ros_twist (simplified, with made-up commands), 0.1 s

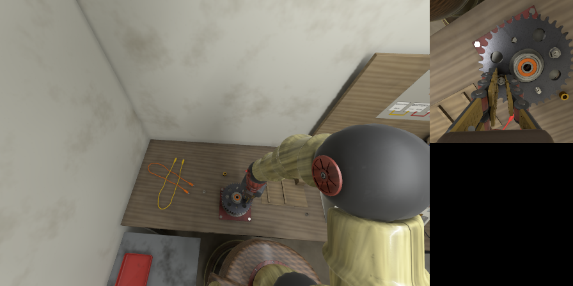R 343 160 136, -1 0 -100, 19 98 0, 12. Base. Camera 43 218 976, 53 20 -82, 35 -94 0

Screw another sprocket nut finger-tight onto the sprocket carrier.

twist: {linear: {x: 0.003, y: 0.002, z: -0.001}, angular: {x: -0.01, y: 0.00, z: -2.22}}
gripper: {position: 0.001}
cmd_vel: {linear: {x: 0.000, y: 0.000}, angular: {z: 0.00}}
